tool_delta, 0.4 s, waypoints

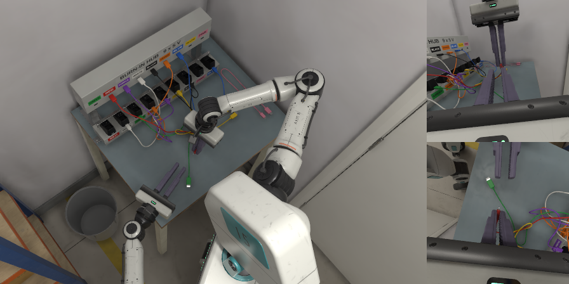R 85 1349 555, -8 99 -9, -79 0 62, 7. L 26 1352 481, 53 0 85, 85 0 -53, 16. Base. Camera 2254, 10 91 40, 99 -10 0

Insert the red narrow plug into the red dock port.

R504499501501500494494 L490507523495500500500 B500500500
